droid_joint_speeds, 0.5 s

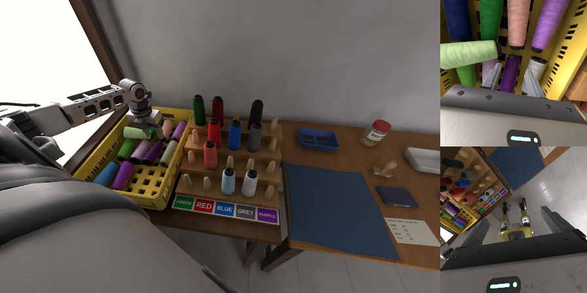R joints 151 14 -121 75 -32 99 -132, 396 -74 571, 0 0 -100, 0 -100 0, 110. L joints 3 70 -10 82 70 -75 16, 374 547 99, 9 3 -100, 35 -94 0, 49. Torso joints 473. Base. Head 34 48. Camera 105 44 585, 56 37 -74, 56 -83 0

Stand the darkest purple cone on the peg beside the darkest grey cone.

[0.00, 0.00, 0.00, 0.01, 0.00, 0.00, 0.00, 0.00, 0.06, -0.24, -0.14, -0.25, -0.18, 0.19, -0.10, 0.55, 0.000, 0.000, 0.000, 0.000, 0.00, 0.00]
